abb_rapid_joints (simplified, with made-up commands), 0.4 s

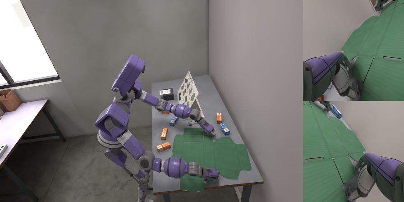R joints 58 23 -15 54 46 -50 -44, 644 -283 -2, 16 -11 -98, 85 53 8, 29, tips 15 16 107, 16 77 107, 6 43 74, -10 40 66. L joints 61 16 -36 61 32 -46 -13, 646 120 -2, 16 10 -98, -84 53 -8, 29, tips 14 -17 107, 16 -78 108, 6 -44 74, -10 -40 66. Torso joints 467. Base. Camera 591 -1043 1226, -24 78 -58, 97 18 -17
T_ROB_R: MoveAbsJ [58.1,22.7,-14.7,54.2,46.2,-49.7,-44.4], v10, fine, tool0;
T_ROB_R: g_MoveTo 29.0;
T_ROB_R: Set_thumb [15.0,16.4,106.8];
T_ROB_R: Set_index [16.2,77.4,107.4];
T_ROB_R: Set_middle [6.3,43.4,73.9];
T_ROB_R: Set_ring [-10.0,40.3,66.2];
T_ROB_L: MoveAbsJ [60.9,15.7,-36.4,61.2,31.9,-46.3,-13.2], v10, fine, tool0;
T_ROB_L: g_MoveTo 28.8;
T_ROB_L: Set_thumb [14.3,-16.8,106.7];
T_ROB_L: Set_index [15.9,-77.7,107.9];
T_ROB_L: Set_middle [6.1,-43.6,74.4];
T_ROB_L: Set_ring [-10.0,-40.2,66.2];
Set_torso [467.2];
Set_base [0.0,0.0,0.0];

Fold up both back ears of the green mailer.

T_ROB_R: MoveAbsJ [56.8,22.3,-15.1,58.6,44.1,-50.9,-40.5], v50, fine, tool0;
T_ROB_R: g_MoveTo 29.6;
T_ROB_R: Set_thumb [15.9,15.8,107.2];
T_ROB_R: Set_index [16.2,77.5,107.4];
T_ROB_R: Set_middle [6.3,43.4,73.3];
T_ROB_R: Set_ring [-10.0,40.3,65.4];
T_ROB_L: MoveAbsJ [61.0,14.7,-36.6,62.4,31.1,-47.2,-12.1], v40, fine, tool0;
T_ROB_L: g_MoveTo 29.8;
T_ROB_L: Set_thumb [17.0,-15.0,106.7];
T_ROB_L: Set_index [15.5,-77.7,107.8];
T_ROB_L: Set_middle [5.8,-43.5,74.2];
T_ROB_L: Set_ring [-10.0,-40.2,66.3];
Set_base [0.1,-0.1,0.0];
